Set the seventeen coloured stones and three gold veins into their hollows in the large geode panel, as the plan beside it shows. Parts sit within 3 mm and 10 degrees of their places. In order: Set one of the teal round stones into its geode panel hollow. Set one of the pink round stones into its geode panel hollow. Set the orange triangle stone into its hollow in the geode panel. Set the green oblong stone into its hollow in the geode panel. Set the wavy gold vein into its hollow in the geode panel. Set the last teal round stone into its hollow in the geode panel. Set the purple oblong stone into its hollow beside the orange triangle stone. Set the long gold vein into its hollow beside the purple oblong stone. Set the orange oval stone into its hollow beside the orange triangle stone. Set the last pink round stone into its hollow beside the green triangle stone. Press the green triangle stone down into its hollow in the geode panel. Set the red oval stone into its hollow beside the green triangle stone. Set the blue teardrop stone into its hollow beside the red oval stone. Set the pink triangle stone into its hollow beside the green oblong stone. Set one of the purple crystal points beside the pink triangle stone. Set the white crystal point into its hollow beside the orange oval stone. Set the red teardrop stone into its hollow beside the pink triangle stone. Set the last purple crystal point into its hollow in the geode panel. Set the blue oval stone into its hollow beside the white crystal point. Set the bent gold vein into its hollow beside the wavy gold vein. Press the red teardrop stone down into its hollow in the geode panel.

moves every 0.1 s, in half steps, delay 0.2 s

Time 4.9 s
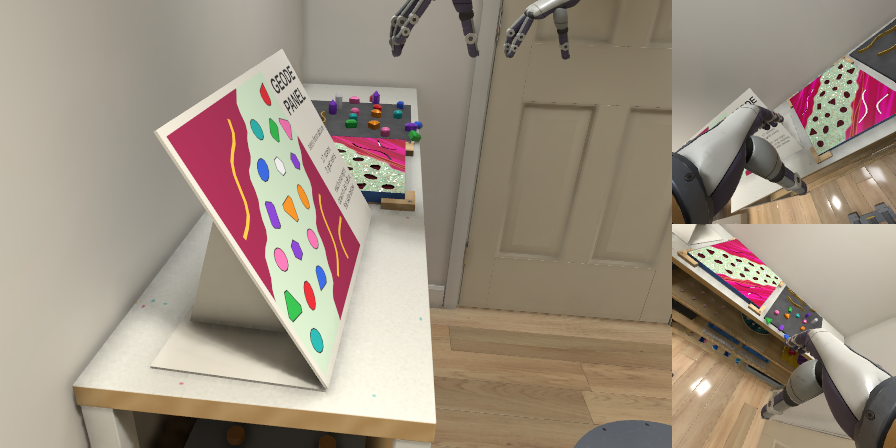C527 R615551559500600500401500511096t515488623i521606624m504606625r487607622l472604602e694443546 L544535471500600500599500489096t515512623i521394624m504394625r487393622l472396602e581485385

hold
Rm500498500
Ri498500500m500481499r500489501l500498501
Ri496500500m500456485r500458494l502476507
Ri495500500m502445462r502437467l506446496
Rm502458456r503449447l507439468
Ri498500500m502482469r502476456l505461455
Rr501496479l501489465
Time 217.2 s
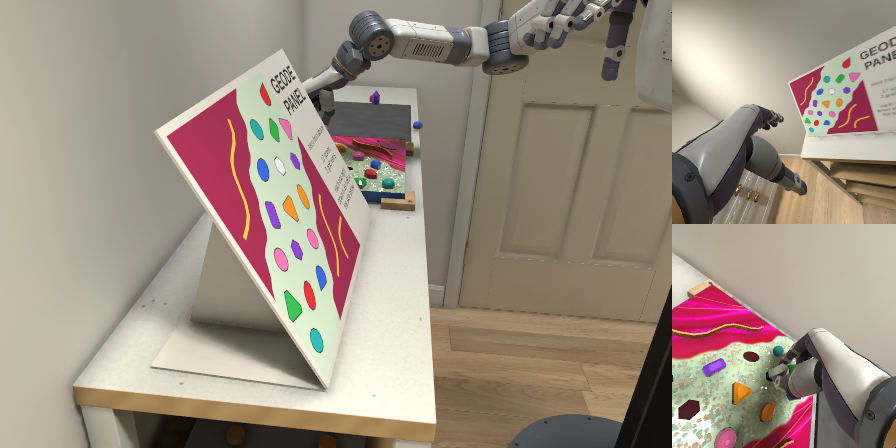C527 R494586520497600500401497515005t515533624i516561626m507545562r490543556l478541551e594547552 L567524396468594487586535537096t515512623i521394624m504394625r487393622l472396602e603457334

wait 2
R501502501
R501504501500498500500
R503510500
R501514499
R500514500
R499508501
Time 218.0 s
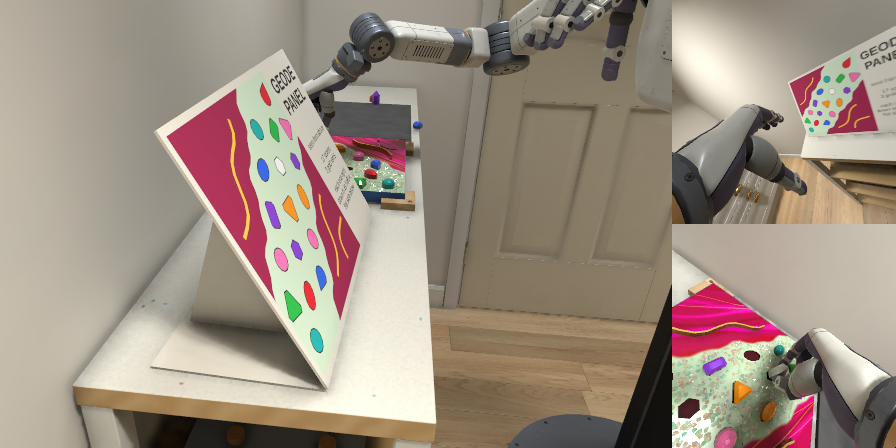C527 R494587520497600500401497514005t515533624i516561626m507545562r490543556l478541551e595548552 L567524395468594487586534537096t515512623i521394624m504394625r487393622l472396602e603457334

R500504500
hold
hold
hold
Rt501506498i501494498
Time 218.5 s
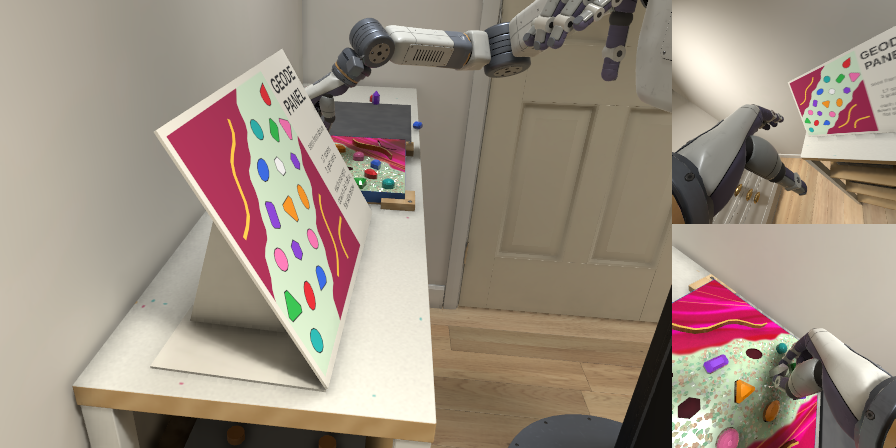C527 R494589520497600500401497514005t515533624i516561626m507545562r490543556l478541551e595549552 L567524395468594487586534537096t515512623i521394624m504394625r487393622l472396602e603457334

Rt501500500i500499500
Rt500498500i500502500
R500498500t500496500i500504500
R500492500t500494500i500507500m500500502r500499502l500499501
R501482501m500497504r500498506l501497503
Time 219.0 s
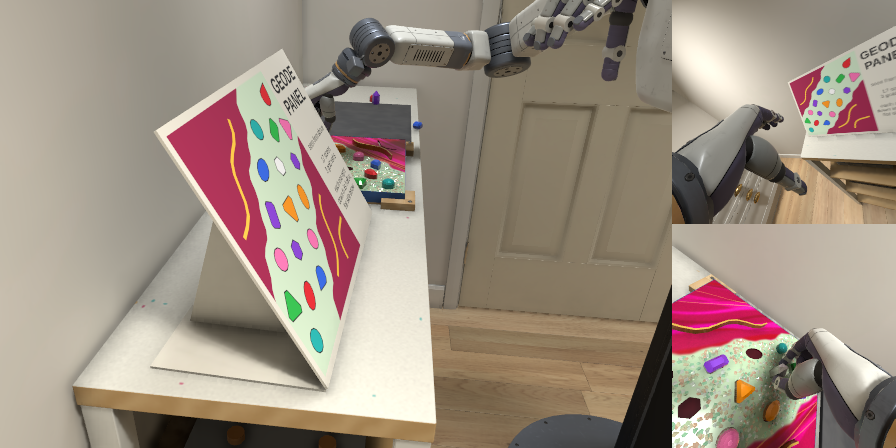C527 R494589520497600500401497514008t516530625i516562626m507545562r490543556l478541551e595549552 L567524395468594487586534537096t515512623i521394624m504394625r487393622l472396602e603457334

R502474507501500501500t500498500i500503500m500499505r500499504l501498505e500482511
R505470518t500498500i500502500m500498508r500499503e506480514
R514478546506500500500m500500506r500499505l500500502
R525490576510500498500m500500505l500501503
R534498607513500498500r500500504
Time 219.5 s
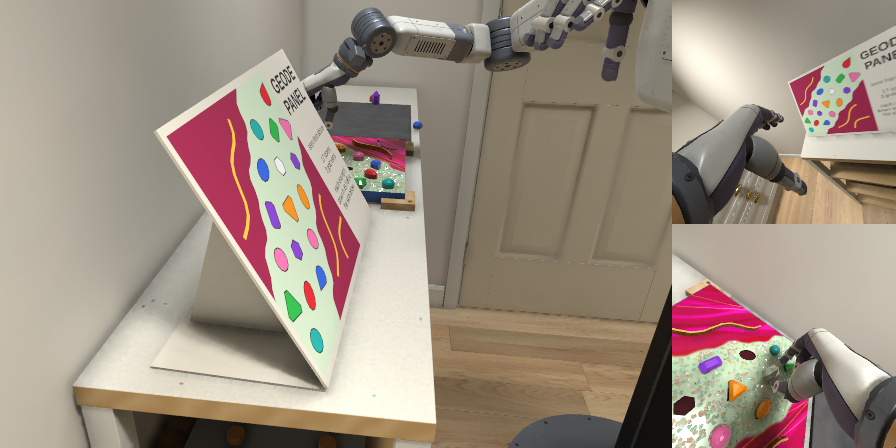C527 R494585521496600501401496514015t516526624i516569626m507543568r490541560l479539555e595546554 L567524395468594487586534537096t515512623i521394624m504394625r487393622l472396602e603457334

R540500626514500497500m500500502l500500503
R543500637517500497500
R543502637517500497500
R543502637517500497500l501500501
R542500636517500497500
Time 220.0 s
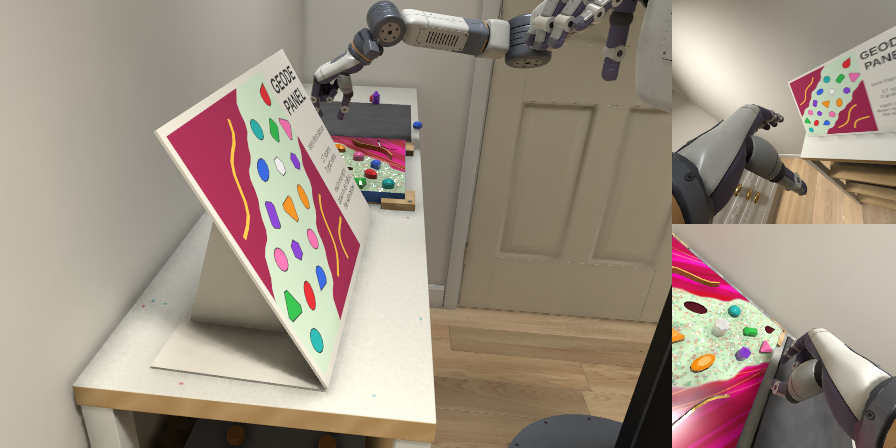C527 R503583551498599513401496513017t515524625i516570626m507543574r490540566l478539559e608545557 L567524396468594487586535537096t515512623i521394624m504394625r487393622l472396602e603457334

R542500639518502498500e536486506
R540500638518502498500
R543502637517500497500
R543502635517500497500
R542500636518500498500
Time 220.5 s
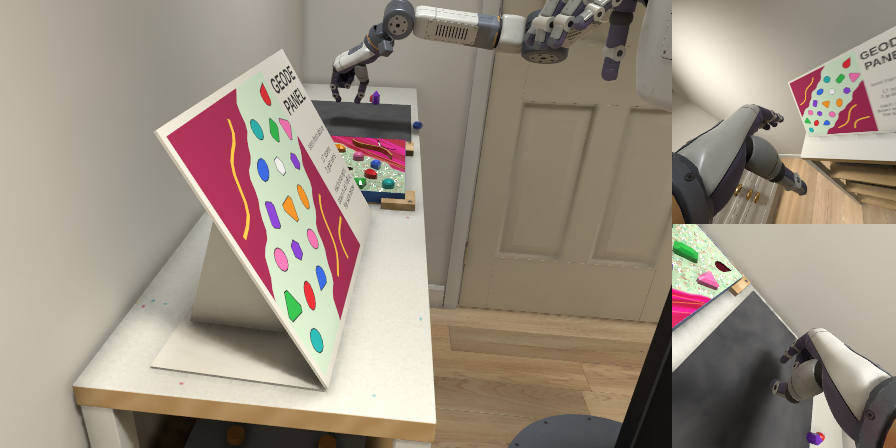C527 R513583583500597525401496513017t515524625i516570626m507543574r490540566l479539560e618542558 L567524395468594487586535537096t515512623i521394624m504394625r487393622l472396602e603457334

R542500636518500498500
R542500636518500498500
R542502636517500497500
R540500632517500497500
R537502626516500498500
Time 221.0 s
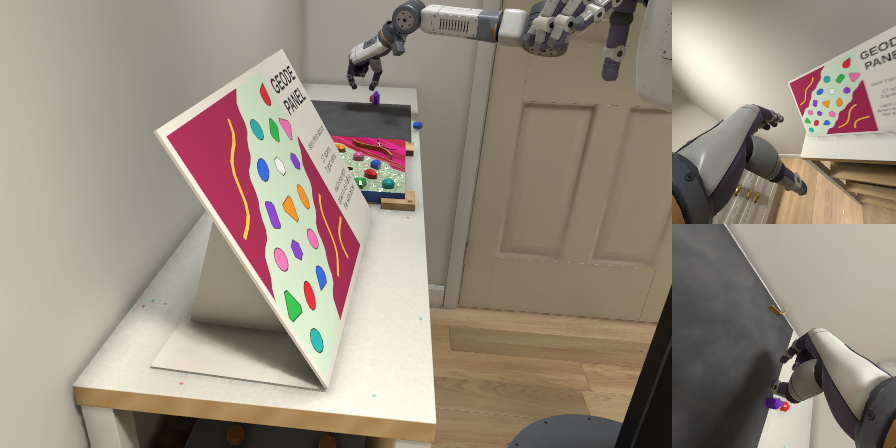C527 R523583617502592539401497513017t515524625i516570626m507543574r490540566l479539560e619539560 L567524395468594487586535537096t515512623i521394624m504394625r487393622l472396602e602457334

R531508601514500500500
R522518573511500500500
R511532541
R503540517
R500534503
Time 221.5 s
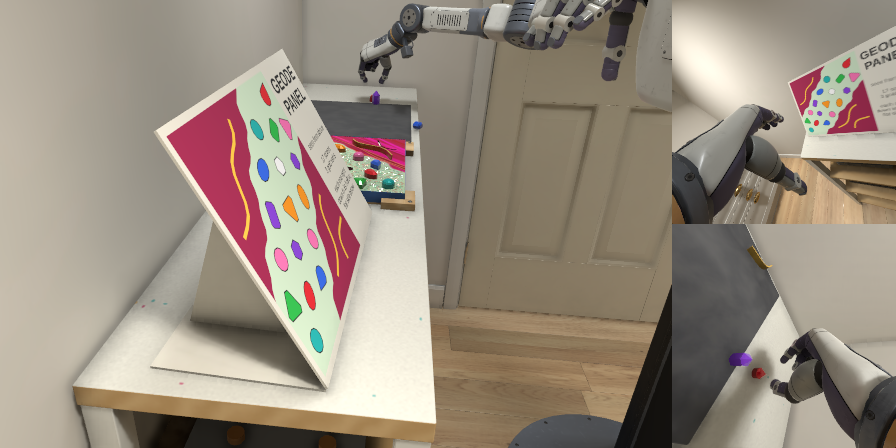C527 R532586646503587549401497512017t515524625i516570626m507543574r490540566l479539560e609535561 L567524396468594487586535537096t515512623i521394624m504394625r487393622l472396602e602457334

R500522500
R500510500
hold
hold
hold
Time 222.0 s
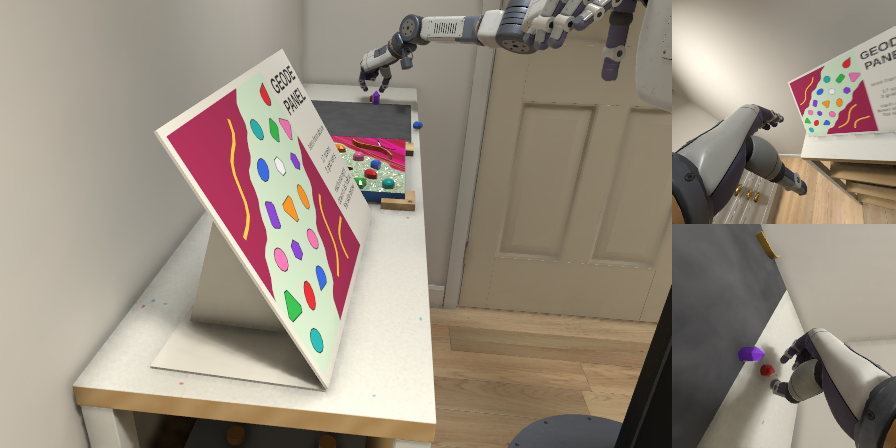C527 R533592647503587550401497512017t515524625i516570626m507543574r490540566l479539560e605537560 L567524395468594487586535537096t515512623i521394624m504394625r487393622l472396602e602457334

hold
R500502500500498500500
R500504500500494500500
R501508501500486500500
R501512501500480500500
R501516501500482500500
R500520500500488500500
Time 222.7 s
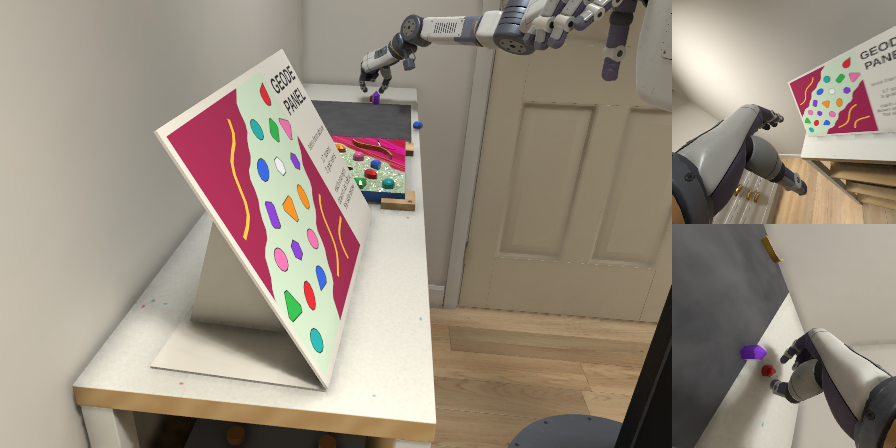C527 R533593648500587550400497506017t515524625i516570626m507543574r490540566l479539560e604537560 L567524395468594487586535537096t515512623i521394624m504394625r487393622l472396602e602457334

R500518500
R500516500
R500510500
Rt500505500i500493500
R500502500
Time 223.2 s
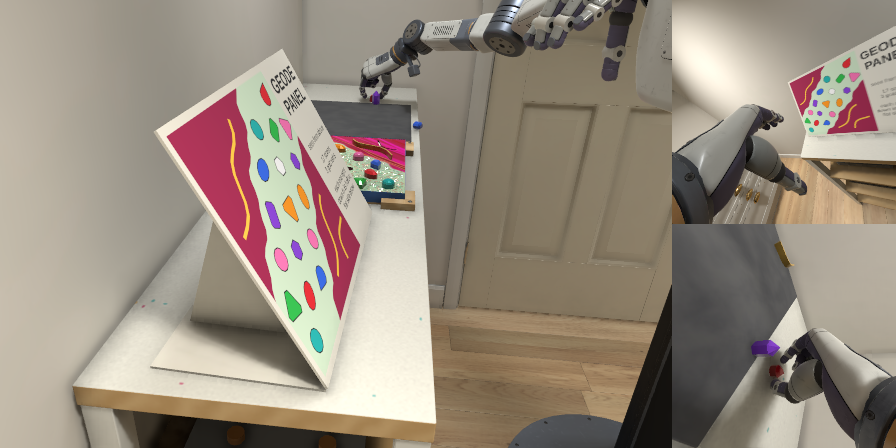C527 R532597648497587550400497498017t515524625i516570626m507543574r490540566l479539560e599538558 L567524395468594487586535537096t515512623i521394624m504394625r487393622l472396602e602457334

Rt500505500i500493500
Rt499505500i500493500
Ri500493500
Rt500502499i500495498
Rt501506498i501492497m500501499r500500499l500500499
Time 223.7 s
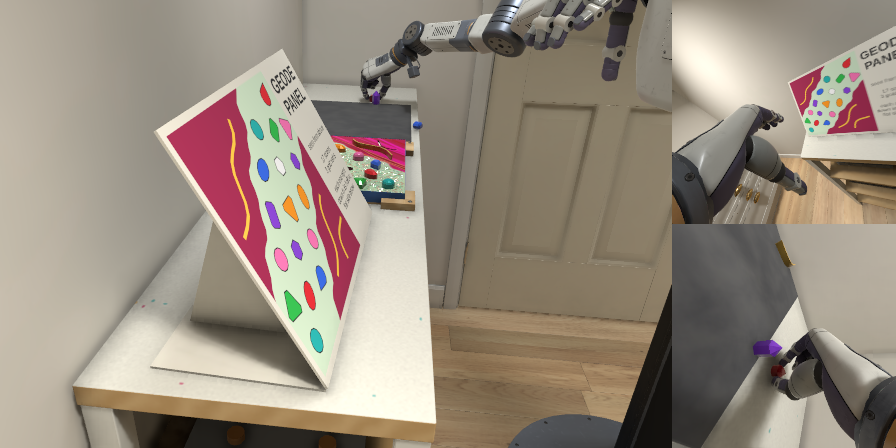C527 R532598648497587550400497499008t515530625i515562627m507543574r490540566l479539560e598538558 L567524395468594487586535537096t515512623i521394624m504394625r487393622l472396602e602457334

Rt502512496i502489495m500500497r500500497l500500497
R500498500t502513496
R500490500t501513496i502489496m500500497r500500497l501500497
R500480500m500500497r500500497l501501498
R500462497t501512497m500500497l501501498
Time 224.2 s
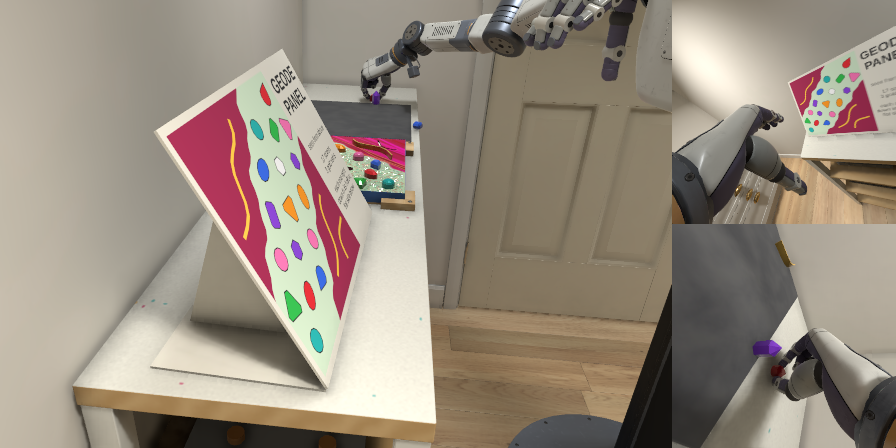C527 R532597648497587550400497499007t515530624i516560625m507543571r490540563l479539557e598538558 L567524396468594487586534537096t515512623i521394624m504394625r487393622l472396602e602457334

R495448490500498500500m500500497r500500497l500500498
R485452472500496500500e548492510
R472470446500494500500m500500497r500501497l500500498e554500507
R455488413500490500500
R442496390500488500500m500500497r500501498l500501498
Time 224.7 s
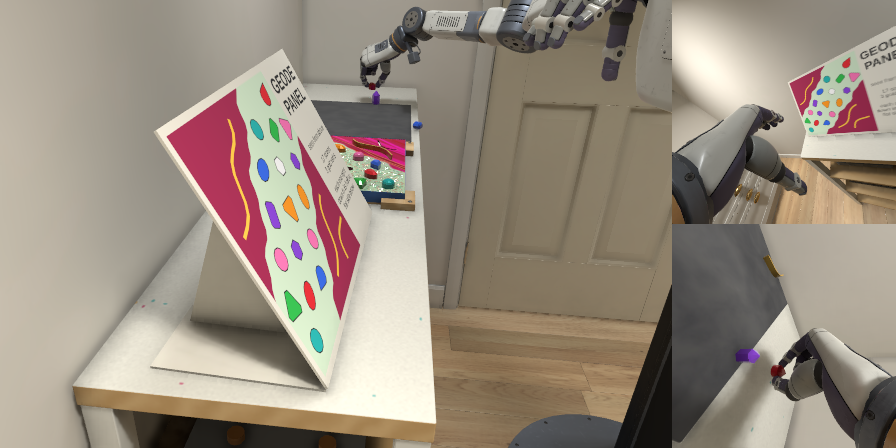C527 R530588644496587550400497497007t515530624i516560625m507544567r490540559l479540554e606536560 L567524395468594487586534537096t515512623i521394624m504394625r487393622l472396602e602457334

R436500376500486500500
R434502372500486500500m500501498r499501499
R431500369499486501500
R432500372497486500500r500501499l500501499
R432500372497484500500
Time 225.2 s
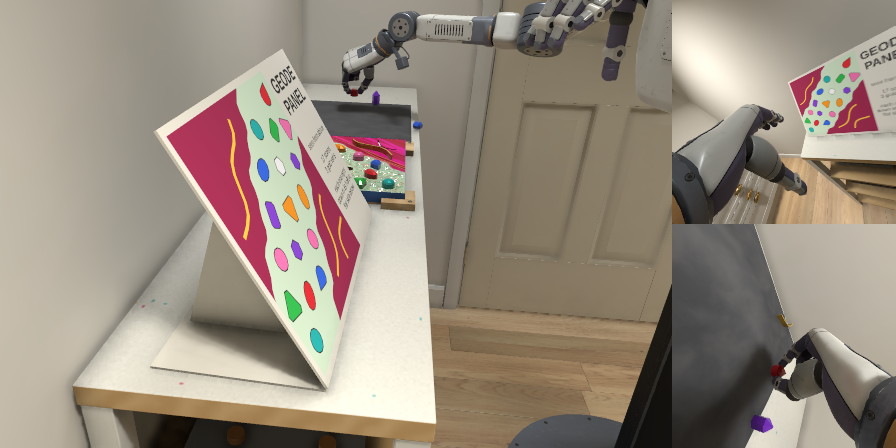C527 R516587616491586550401497486007t515530624i516560625m507544564r490541557l478541552e616539560 L567524395468594487586534537096t515512623i521394624m504394625r487393622l472396602e603457334

R433500373500484500500
R433500370500486500500
R434500372500486500500
R432500372499486501500
R432500372499486501500e440492496
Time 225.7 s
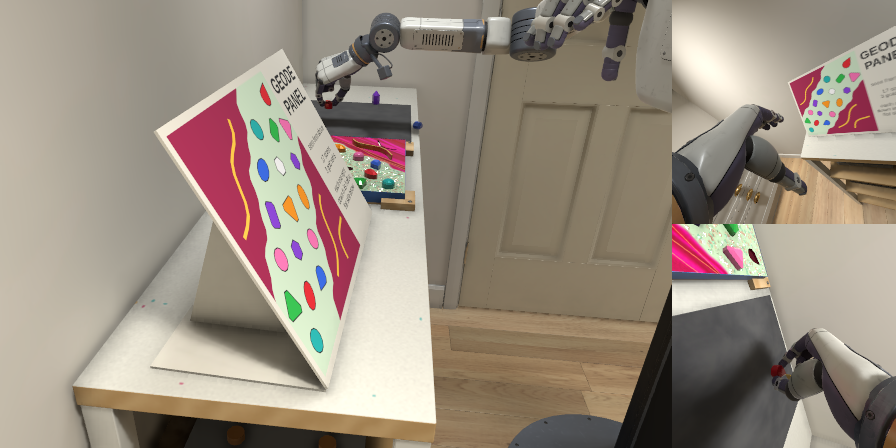C527 R499587583485586548403497475007t515530624i516560625m507545563r490542556l478542551e611542559 L567524395468594487586535537096t515512623i521394624m504394625r487393622l472396602e603457334

R432500372497486500500e432488493
R434500374499486499500
R443500388500486500500
R452500408500488500500
R469506440499492501500
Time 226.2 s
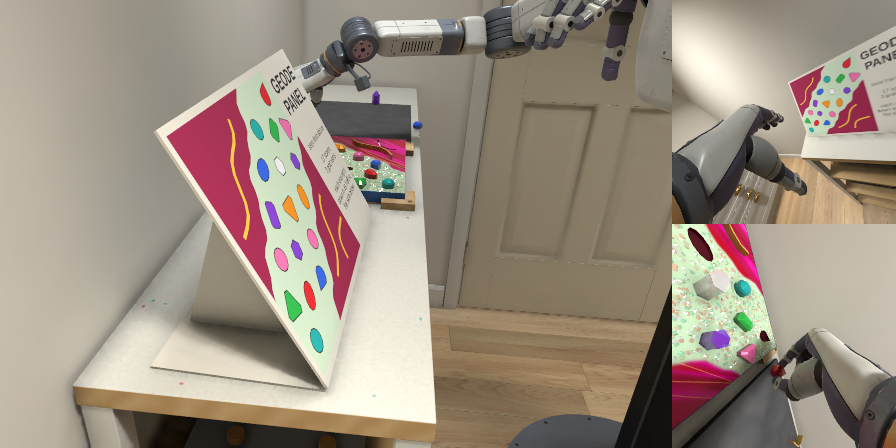C527 R482587552480586546407498463007t515530624i516560625m507545563r490542556l478542551e596540557 L567524395468594487586535537096t515512623i521394624m504394625r487393622l472396602e603457334

R484514471
R497518489
R500512497
R500506500
hold
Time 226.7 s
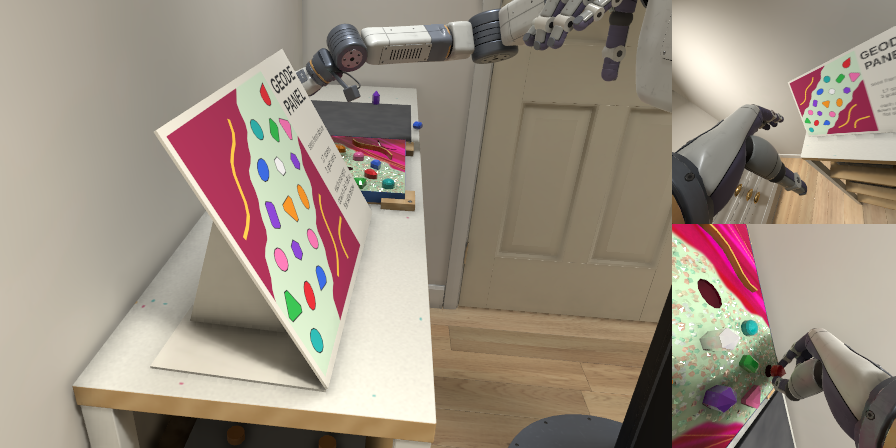C527 R477589541477586545409497459007t515530624i516560625m507545563r490542556l478542551e588542553 L567524396468594487586535537096t515512623i521394624m504394625r487393622l472396602e603457334

hold
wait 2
R499500501501498499500
R497502503503498500500
R497504503503498500500
R497508503503498500500t502512497i501489497r499501500
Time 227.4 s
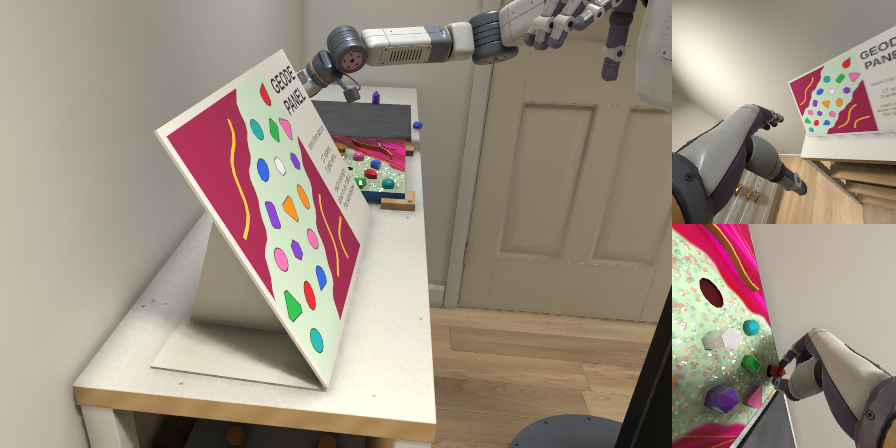C527 R477590541477586545409497459007t515530624i516560625m507545563r490542556l478542551e588542553 L567524395468594487586534537096t515512623i521394624m504394625r487393622l472396602e603457334

R499508501
R500506500
R500506500
hold
R499502501
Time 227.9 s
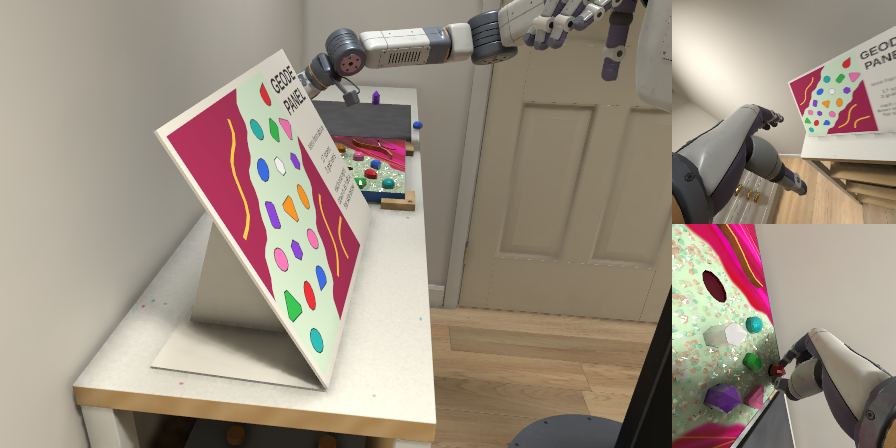C527 R476591541476585546410498457007t516531624i515561626m507545563r490543556l478542551e587543553 L567524395468594487586534537096t515512623i521394624m504394625r487393622l472396602e603457334

hold
R501502501
hold
R501504499
R501504496
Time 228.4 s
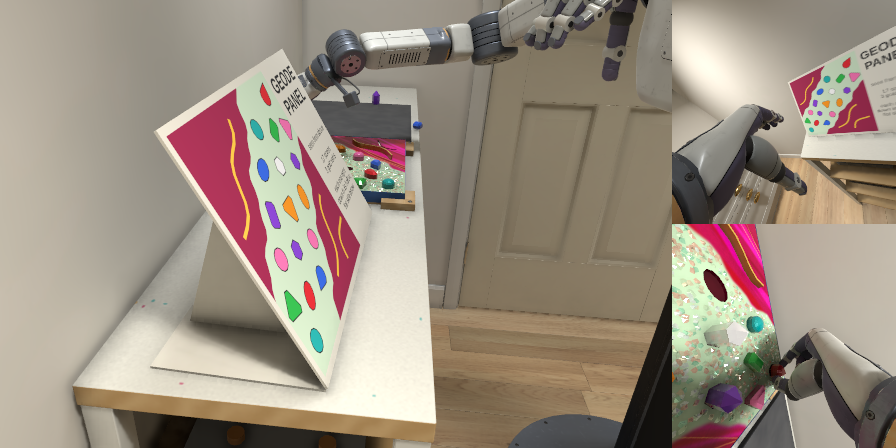C527 R476592541476585546410498457007t516531624i515561626m507545563r490543556l478542551e587543553 L567524395468594487586535537096t515512623i521394624m504394625r487393622l472396602e603457334

R500504497
R497504500
hold
R499504501
hold
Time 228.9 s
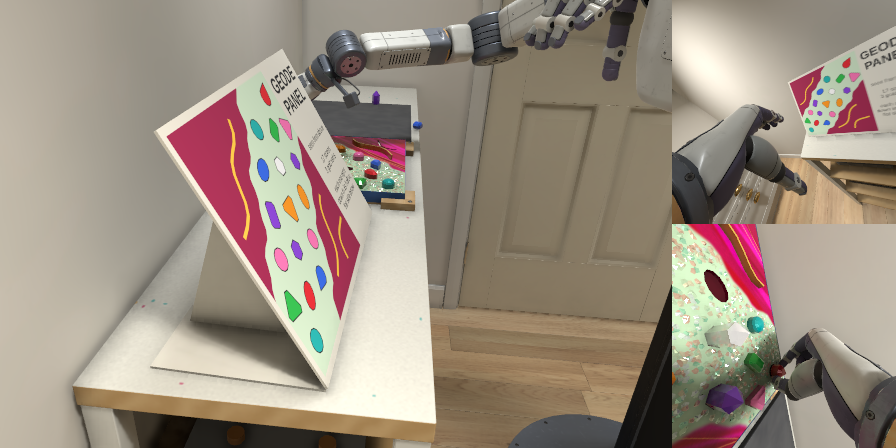C527 R476592541476585546410498458007t516531624i515560626m507545563r490543556l478542551e587543552 L567524395468594487586535537096t515512623i521394624m504394625r487393622l472396602e603457334

R500504500
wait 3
R500502500503502497500
R501500499506502497500
R500502500
hold
hold
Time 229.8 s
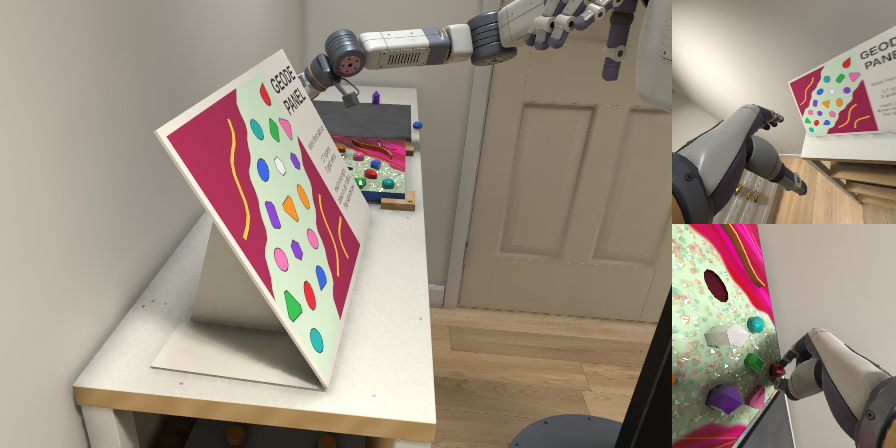C527 R476592541478585548409500458007t516531624i515561626m507545563r490543556l478542551e587543552 L567524395468594487586535537096t515512623i521394624m504394625r487393622l472396602e603457334

R501502501
R501502499
hold
R499502499
R497502500
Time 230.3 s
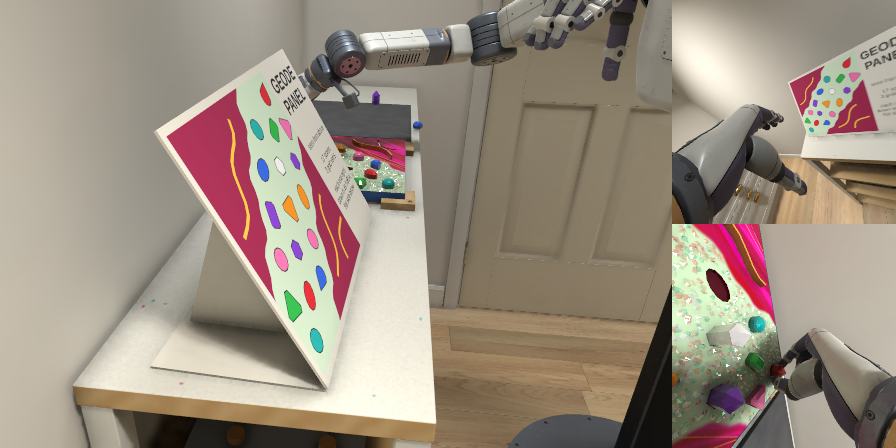C527 R476592541478584549409500458007t516531624i515561626m507545563r490543556l478542551e587543552 L567524395468594487586535537096t515512623i521394624m504394625r487393622l472396602e603457334

hold
R497502503
hold
R499502501t500512497i502488496
hold
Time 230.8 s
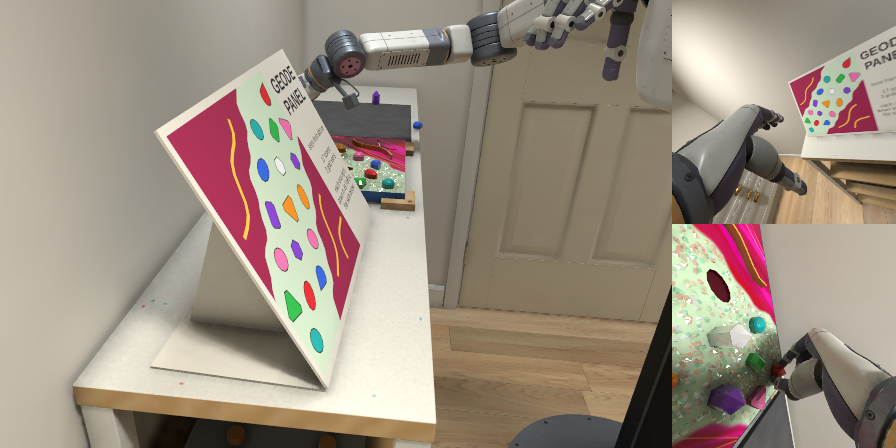C527 R476592541478584549409500458007t516531624i515560626m507545563r490543556l478542551e587543552 L567524395468594487586535537096t515512623i521394624m504394625r487393622l472396602e603457334

hold
hold
R500500500
R500498500
R499492501
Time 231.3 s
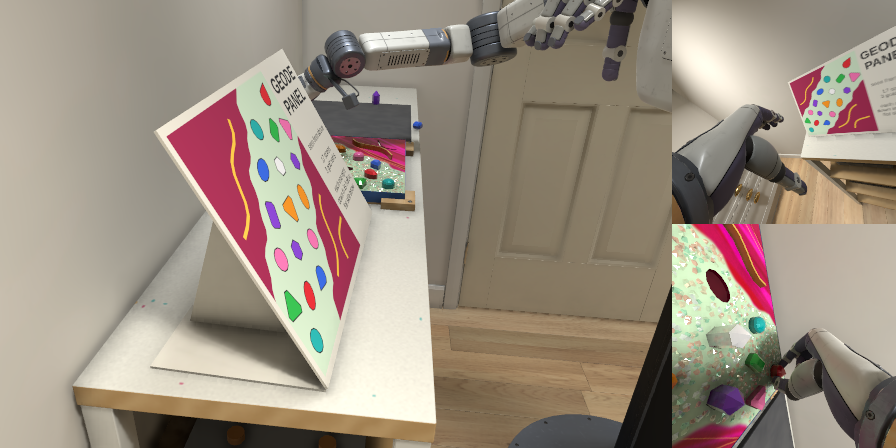C527 R476592541478584549409500458007t516530624i516560626m507545563r490543556l478542551e587543552 L567524395468594487586535537096t515512623i521394624m504394625r487393622l472396602e603457334

R499488501
R500488500
hold
R500496500
hold
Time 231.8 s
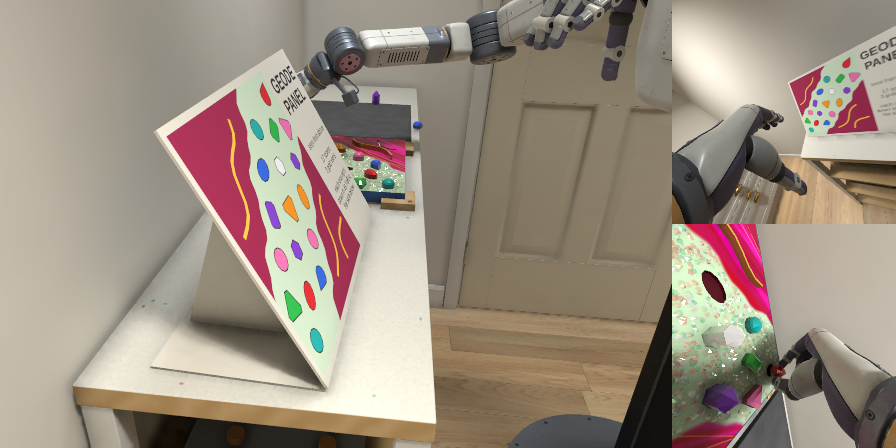C527 R476591541478585549409500458007t515530624i516560626m507545563r490543556l478542551e586542552 L567524396468594487586534537096t515512623i521394624m504394625r487393622l472396602e603457334

hold
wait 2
R500500500501502501500
R500502500503504503500
R499504499504506501500
R499506499504506501500
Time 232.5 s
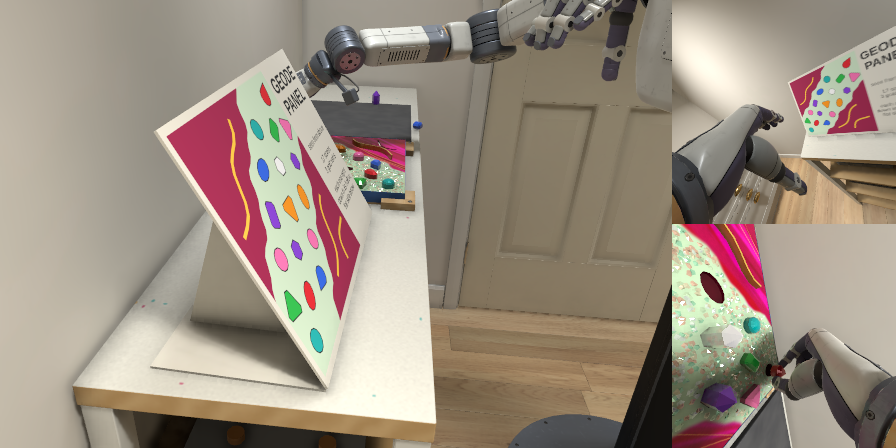C527 R476590541478584549409500459007t515530624i516560626m507545563r490543556l478542551e586542552 L567524395468594487586535537096t515512623i521394624m504394625r487393622l472396602e603457334

R499508499
R500508500
R501506501
R501504501
R499502501
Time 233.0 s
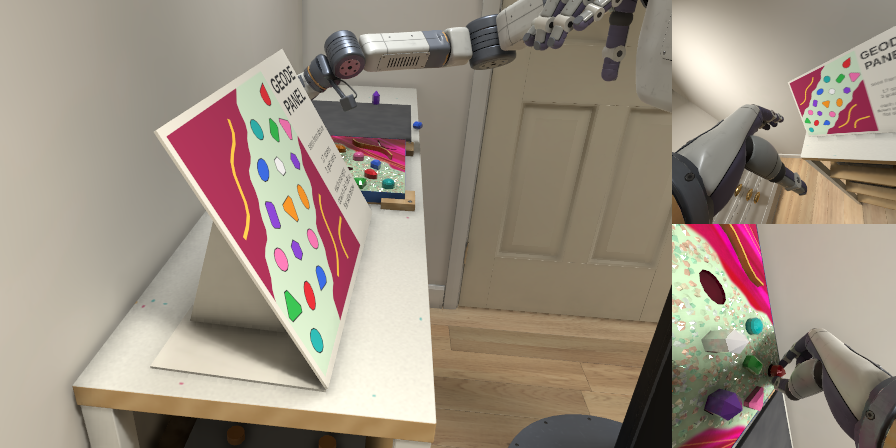C527 R476591541479583552408500462007t515530624i516560626m507545563r490543556l478542551e586545551 L567524395468594487586534537096t515512623i521394624m504394625r487393622l472396602e603457334

hold
R500502500
R503502500
R503502497
hold
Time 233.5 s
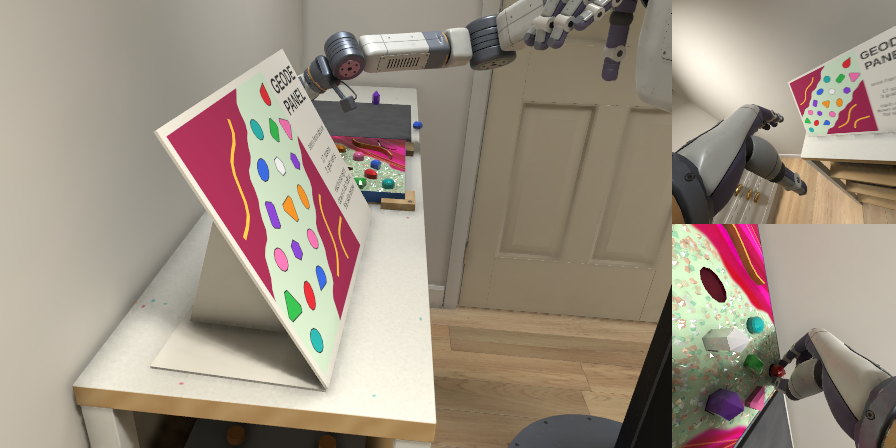C527 R476592541479583552408500462007t515530624i516560626m507545563r490543556l478542551e586545551 L567524395468594487586535537096t515512623i521394624m504394625r487393622l472396602e603457334

R499502499
R497502500
R496502502
R497502503
R499502501
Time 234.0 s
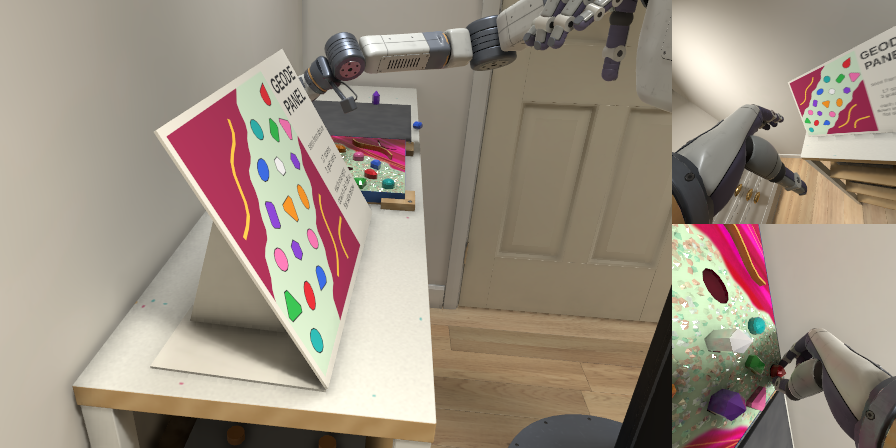C527 R476592541479583552408500462007t515530624i516560626m507545563r490543556l478542551e586545551 L567524395468594487586535537096t515512623i521394624m504394625r487393622l472396602e603457334

R500502500
hold
hold
hold
R499500499497510500500t503513496i502490497
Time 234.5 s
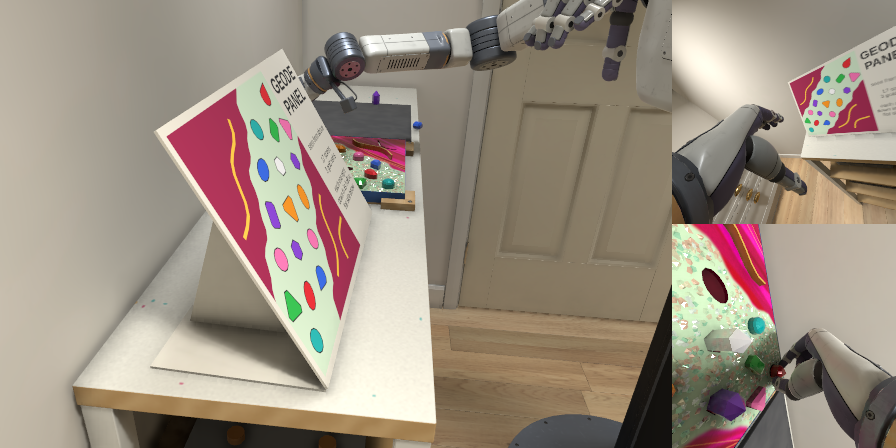C527 R476592541478583552408500462007t515530624i516560625m507545563r490543556l478542551e586545551 L567524395468594487586535537096t515512623i521394624m504394625r487393622l472396602e603457334

R499498499496516499500
R497498500496512499500
R496500502
R499502501
R501502501
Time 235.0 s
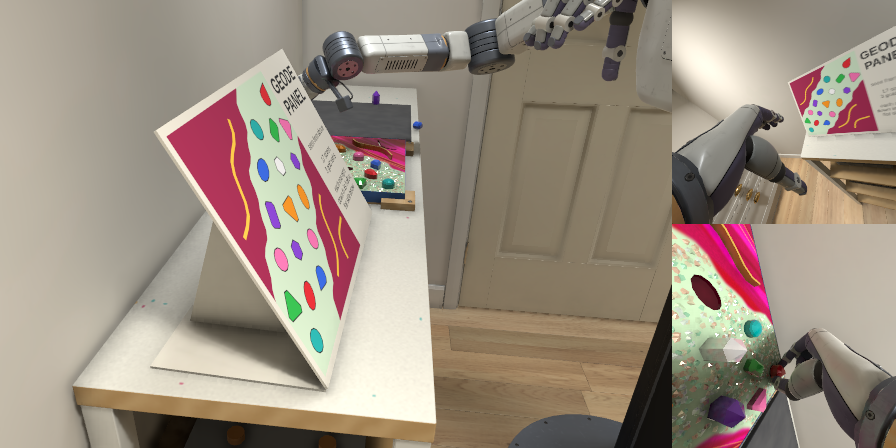C527 R476592541483584551405500469007t516530624i516560626m507545563r490543556l478542551e585547549 L567524395468594487586535537096t515512623i521394624m504394625r487393622l472396602e603457334

R501502499
R500502497
R499502499
R497502500
hold
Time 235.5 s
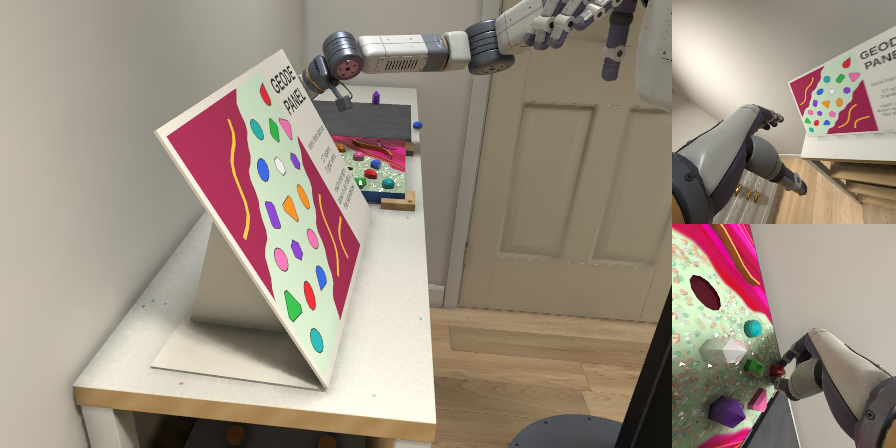C527 R476592541483584551405500469007t516530624i516560626m507545563r490543556l478542551e585547549 L567524395468594487586535537096t515512623i521394624m504394625r487393622l472396602e603457334

hold
hold
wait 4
R500500500
R500496500
R499492501
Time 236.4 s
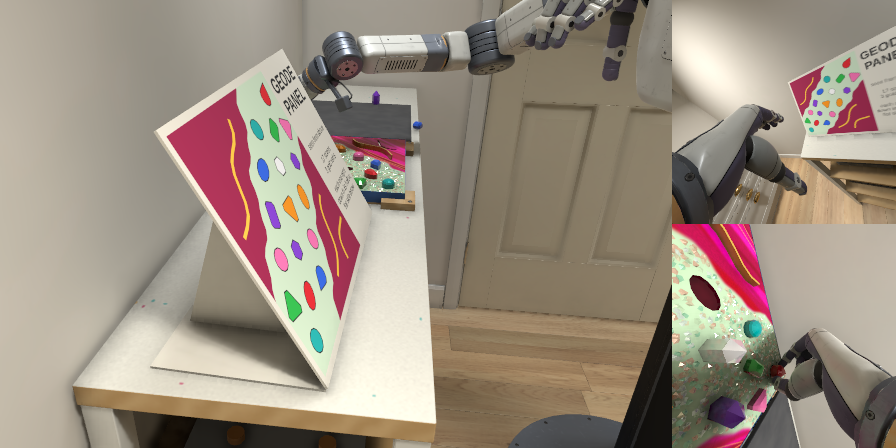C527 R476592541483584551405500469007t516530624i516560626m507545563r490543556l478542551e585547549 L567524395468594487586535537096t515512623i521394624m504394625r487393622l472396602e603457334

R499490501
R500490500
R500492500
hold
hold
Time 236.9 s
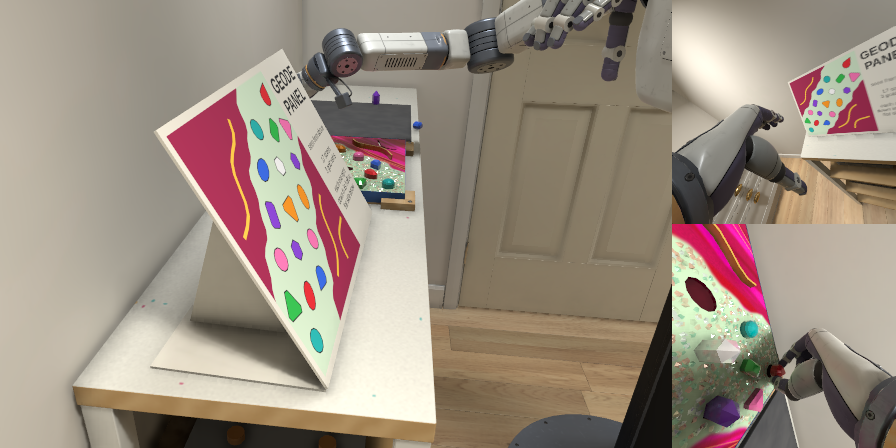C527 R476590541483584551405500469007t516530624i516560626m507545563r490543556l478542551e585546550 L567524395468594487586534537096t515512623i521394624m504394625r487393622l472396602e603457334

hold
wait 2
R501500499503500500500
hold
R501504499503500500500
R503506500503498500500
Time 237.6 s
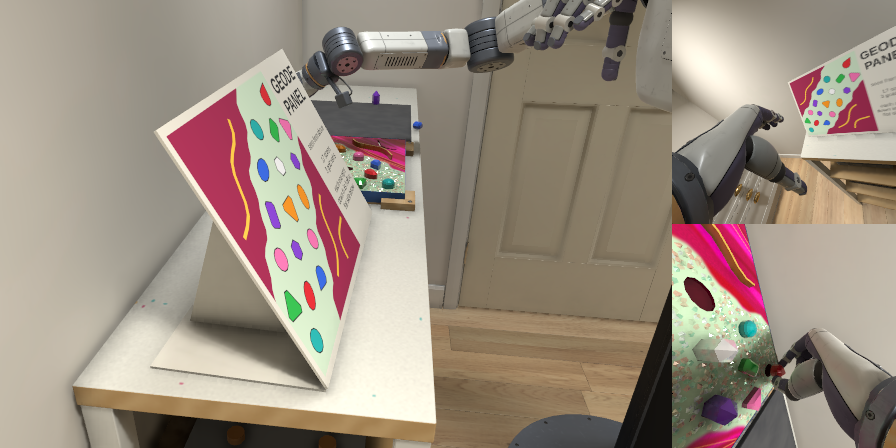C527 R476590541483584552405500469007t516530624i516560626m507545563r490543556l478542551e585546550 L567524395468594487586535537096t515512623i521394624m504394625r487393622l472396602e603457334

R503508500
R500508500
hold
R500504500
R499502501
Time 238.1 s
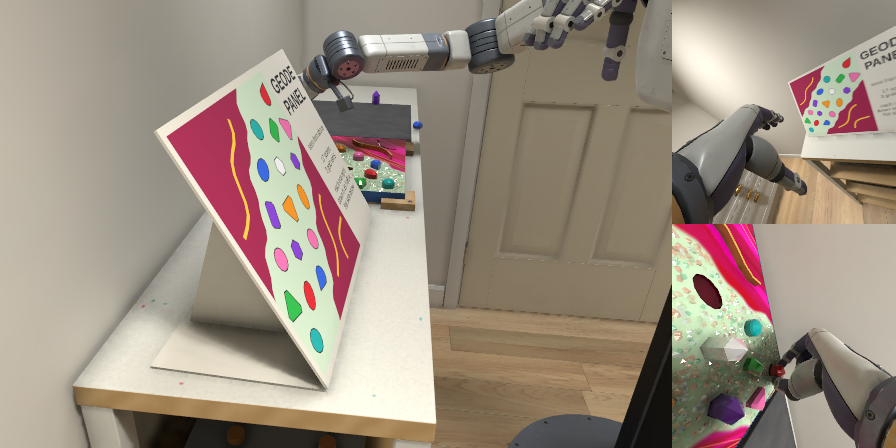C527 R476591541482583553405500468007t516530624i516560626m507545563r490543556l478542551e585547550 L567524395468594487586535537096t515512623i521394624m504394625r487393622l472396602e603457334

hold
R500500503
R503500500
R503500497
R501502496
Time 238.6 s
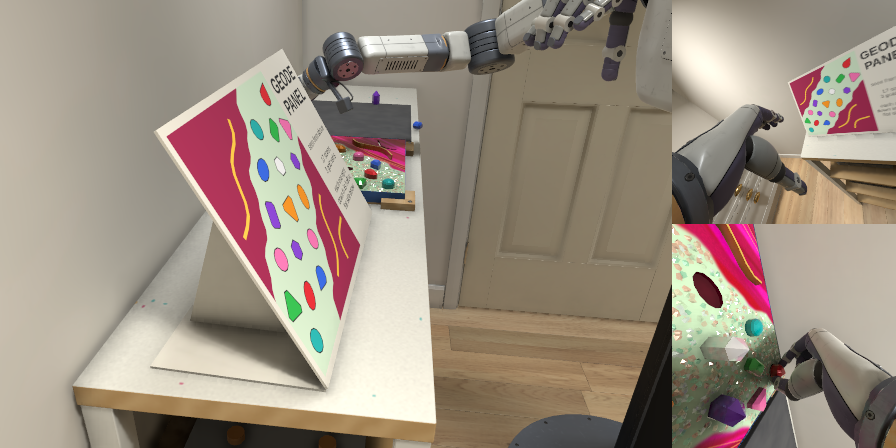C527 R476592541482583553405500468007t516531624i516560626m507545563r490543556l478542551e585547549 L567524395468594487586534537096t515512623i521394624m504394625r487393622l472396602e603457334

R499502499
R497500500
R497500503
hold
hold
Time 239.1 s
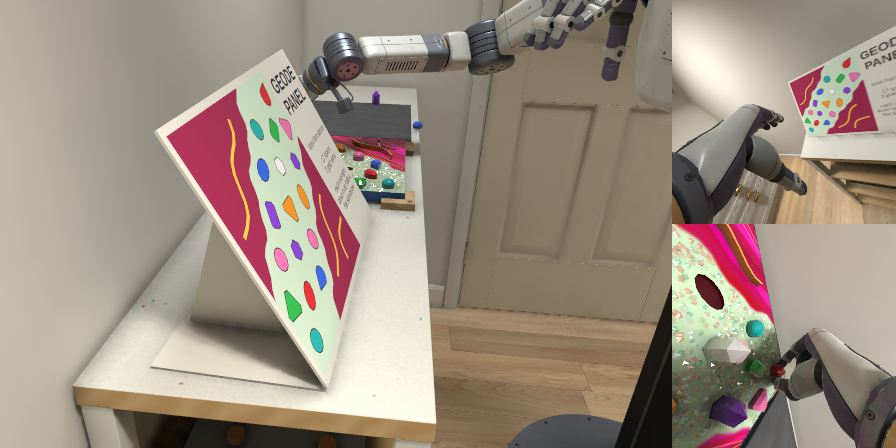C527 R476592541482583553405500468007t516530624i516560626m507545563r490543556l478542551e585547549 L567524395468594487586535537096t515512623i521394624m504394625r487393622l472396602e603457334

R500502500
hold
hold
hold
hold
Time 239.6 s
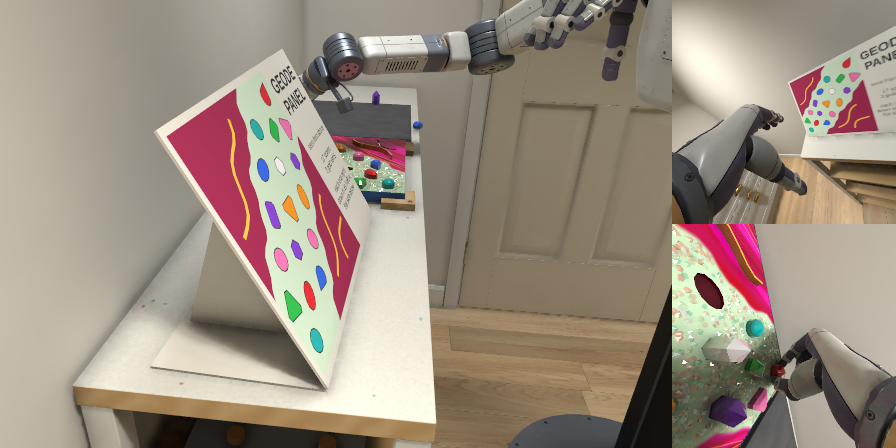C527 R476592541482583553405500468007t516530624i516560626m507545563r490543556l478542551e585547549 L567524395468594487586535537096t515512623i521394624m504394625r487393622l472396602e603457334

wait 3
Rt501506499i500494499
Rt500499500i500499500
Rt500498500i500502500
Rt500496500i500504500
R500492500t500494500i500509499m500500502r500499502l500499501
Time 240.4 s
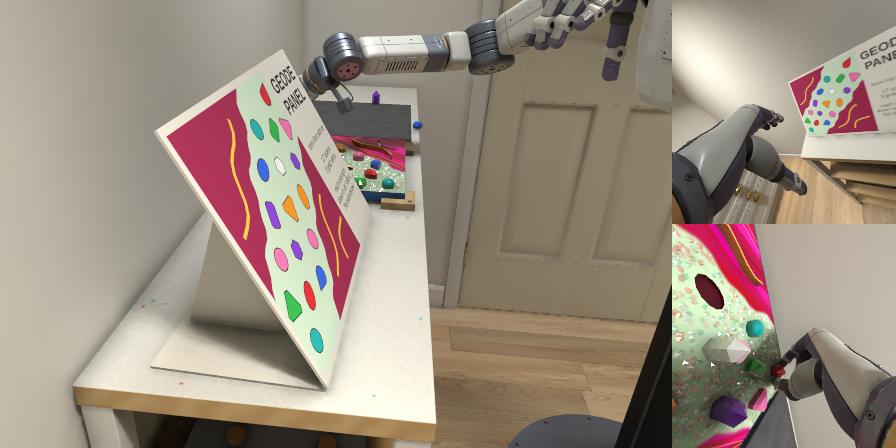C527 R476592541482583553405500468008t516530624i516561626m507545563r490543556l478542551e585547549 L567524395468594487586535537096t515512623i521394624m504394625r487393622l472396602e603457334

R501480501i499507499m500499505r500500504l501497503
R503462506500502500500t499499500m499500506r500499504l500499504
R507454513499504499500t499502500i499500500m499500506r501497504l501499503
R522464538493510499500m500500506r500498504l500501504
R540480568489518497500m500499504r500498504l501499504
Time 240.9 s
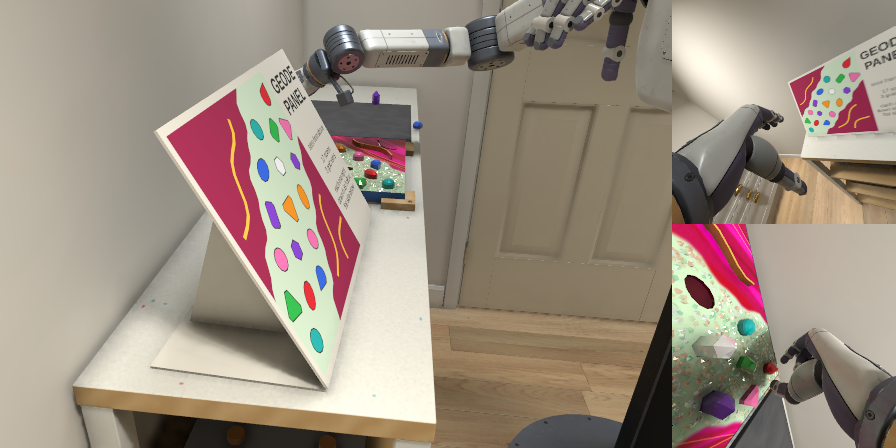C527 R477587542483583553405500469018t515524624i515570625m506544568r490542560l478540554e585545550 L567524395468594487586534537096t515512623i521394624m504394625r487393622l472396602e603457334

R559494597482526496500m500500502r500500502l501499504
R572496618477532498500i500499500m500500502r500500502
R580498631476536499500
R580498634476536499500r500501502
R578498632477536501500
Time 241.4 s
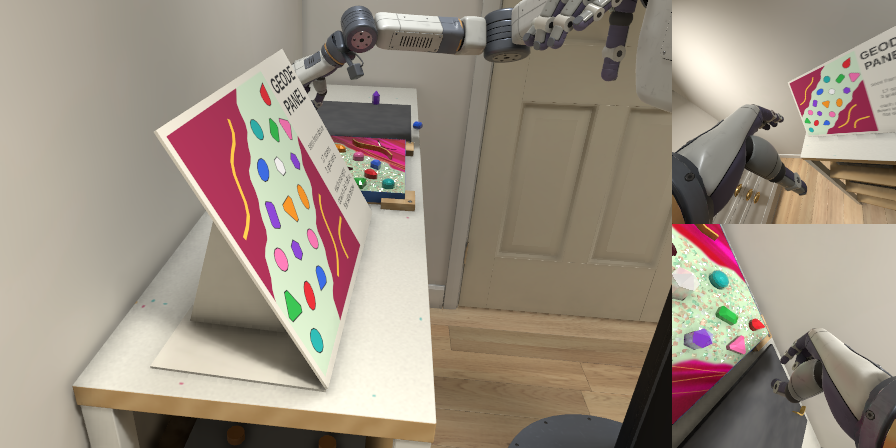C527 R490584562494590543401499487015t515526624i515569625m506543574r490540565l479539559e596542556 L567524395468594487586534537096t515512623i521394624m504394625r487393622l472396602e603457334

R578498629477536501500
R580500631477536503500
R580498631478536506500
R583500631479536508500
R583500631479536508500
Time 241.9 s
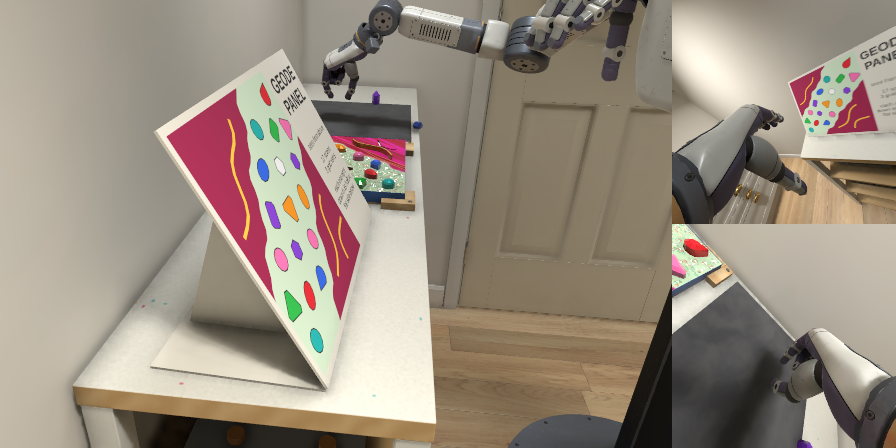C527 R510583595502597524402498518015t515526624i515568625m507543574r490541566l479539560e609546556 L567524395468594487586534537096t515512623i521394624m504394625r487393622l472396602e603457334

R581500629479536508500
R577500622480534509500
R561502596486526509500
R544504572492520506500
R524504539497510503500
